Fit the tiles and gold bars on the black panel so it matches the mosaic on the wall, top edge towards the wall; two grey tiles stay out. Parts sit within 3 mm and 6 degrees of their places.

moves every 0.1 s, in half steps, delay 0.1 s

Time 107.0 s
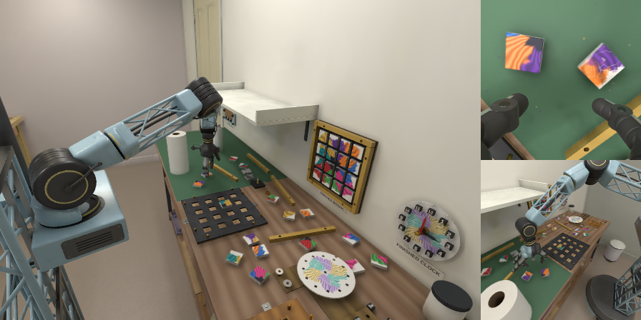C525 R455670588500600503514497599078t500448676i530625657m500549678r470625657e465545484

R476524557504494498500
R486522536
R494516516
hold
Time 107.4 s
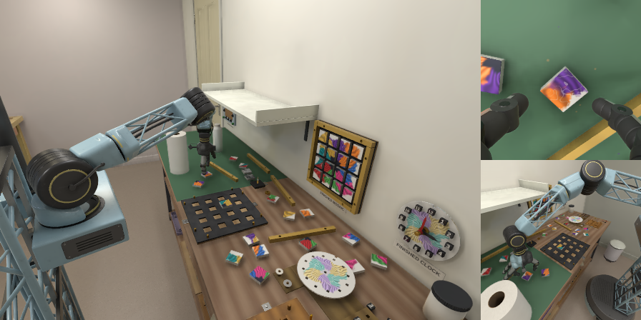C525 R449674601500600504509496599078t500448676i530625657m500549678r470625657e458555494

hold
hold
hold
R501512501t500499500m500502500
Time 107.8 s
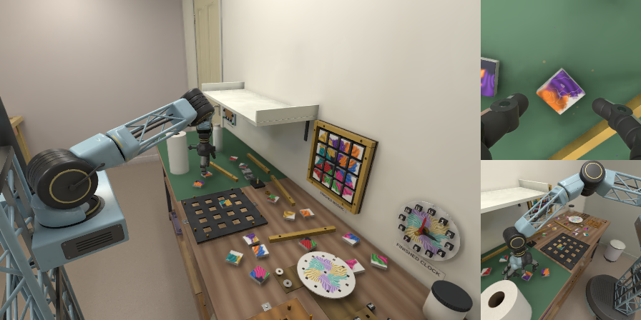C525 R449675602501600505509495599078t500448676i530625657m500549678r470625657e457555494

R503524503t500497500m500504500
R503534503
R503532503
R501526499
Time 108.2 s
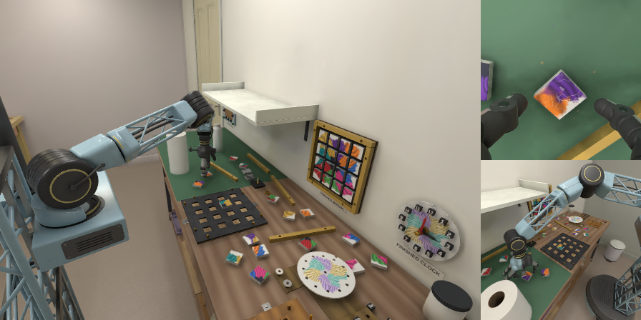C525 R450679602501600505509495599082t500447676i530625657m500552678r470625657e457558495

R501518499
R500510500
hold
hold
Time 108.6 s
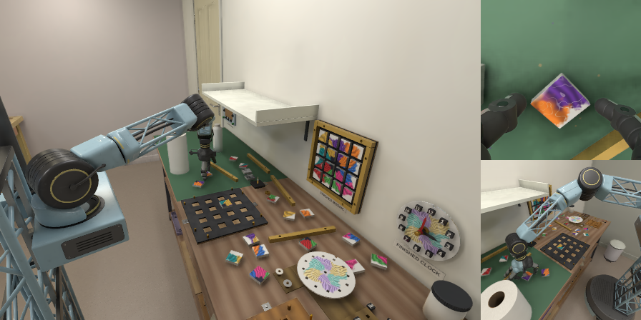C525 R450684602501600505509495599084t500446676i530625657m500553678r470625657e456561496

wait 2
Rt500502500m500498500
Rt500505500m500495500
hold
Rt500505500m500495500
